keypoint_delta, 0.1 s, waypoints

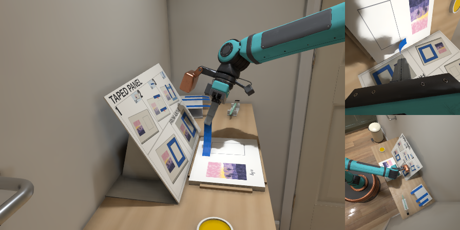R 96 307 733, -43 84 -32, -20 -44 -87, 0. Camera 409, -2 36 93, 100 6 0

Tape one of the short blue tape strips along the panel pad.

R500504507
